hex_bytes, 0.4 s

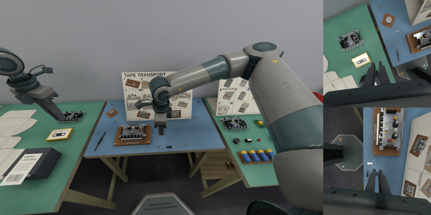R 0 474 309, 1 100 -1, 5 1 100, 11. L -475 386 327, 0 100 0, 99 0 -17, 14. Base. Camera 557, 0 70 71, 100 0 0

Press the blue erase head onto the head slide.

D1C84F7E67FC7FA75FFF8800800800800800800E45800800800
